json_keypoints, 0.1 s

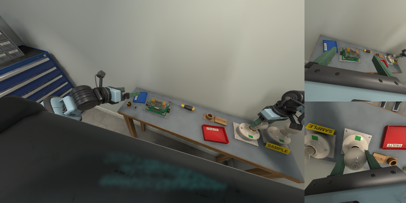R 519 -472 128, -1 0 -100, -37 93 0, 58. L 418 246 280, 80 -39 -44, -30 -91 27, 110. Base. Camera 81 23 641, 63 19 -75, 29 -96 0
{"right": {"points": [519.8, -472.2, 248.5, 533.4, -508.7, 128.5, 504.7, -436.2, 128.5]}, "left": {"points": [321.7, 293.4, 333.8, 398.9, 186.6, 298.3, 437.5, 305.5, 262.6]}, "base": [0.0, 0.0, 0.000]}

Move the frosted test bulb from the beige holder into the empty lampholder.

{"right": {"points": [519.7, -472.2, 248.5, 532.6, -507.0, 128.5, 505.3, -437.9, 128.5]}, "left": {"points": [322.1, 293.3, 333.6, 399.4, 186.5, 298.1, 437.9, 305.4, 262.4]}, "base": [0.0, 0.1, 0.000]}
